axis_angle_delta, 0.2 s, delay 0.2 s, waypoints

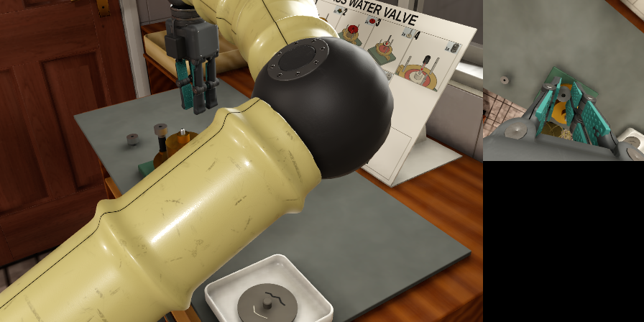R 755 16 1029, 1 1 -100, -8 -100 -1, 21. Camera 196 -589 1405, 63 57 -53, 65 -76 -5

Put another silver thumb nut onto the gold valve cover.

position: -1.9 -3.7 -0.2; rotation: -0.01 0.01 1.00 41.0; gripper: 0.0
